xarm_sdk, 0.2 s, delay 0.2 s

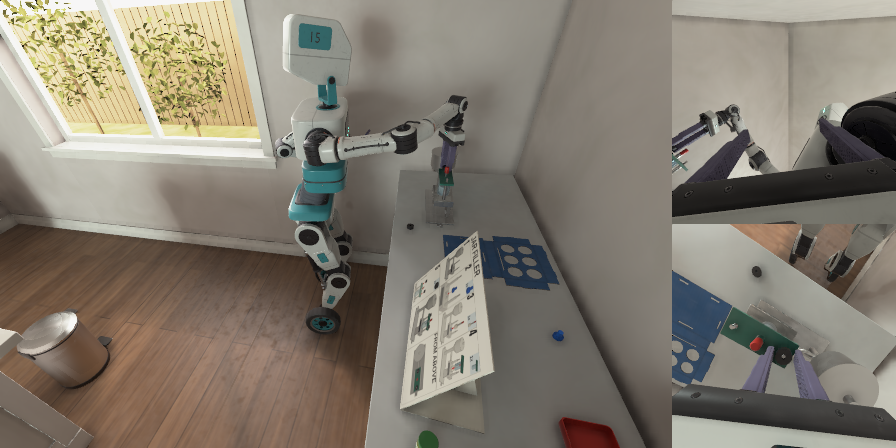R 566 -60 215, 0 0 -100, -25 97 0, 37. L 179 189 328, 44 -46 77, -79 22 58, 128. Base. Camera 233 -1278 823, -10 79 -60, 99 8 -6
right.set_servo_cartesian([566.2, -60.2, 214.8, 179.9, 0.0, -165.3])
right.set_gripper_position(249)
left.set_servo_cartesian([179.0, 188.8, 327.8, 36.8, -15.5, 62.9])
left.set_gripper_position(850)
base.move(0.0, 0.0, 0.0)

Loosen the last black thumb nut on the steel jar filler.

right.set_servo_cartesian([566.1, -60.0, 215.0, 180.0, 0.0, -215.8])
